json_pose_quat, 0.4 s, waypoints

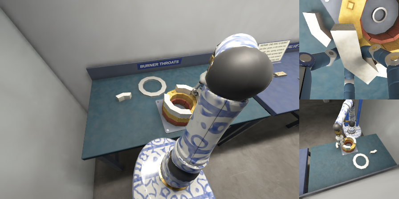R 372 -252 168, -1 3 -100, 87 50 1, 29, tips 0 -20 145, 23 14 147, -18 11 145. Base. Camera 14 134 654, 61 -14 -78, -22 -98 0
{"arm": {"position": [0.372, -0.252, 0.168], "rotation": [0.012, -0.500, -0.866, -0.010], "gripper": 0.029, "thumb": [0.000, -0.020, 0.145], "index": [0.023, 0.014, 0.147], "middle": [-0.018, 0.011, 0.145]}, "base": [0.000, 0.000, 0.000]}

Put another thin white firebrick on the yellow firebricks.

{"arm": {"position": [0.372, -0.248, 0.149], "rotation": [0.011, -0.500, -0.866, -0.010], "gripper": 0.014, "thumb": [0.000, -0.009, 0.141], "index": [0.003, 0.002, 0.136], "middle": [-0.002, 0.007, 0.138]}}
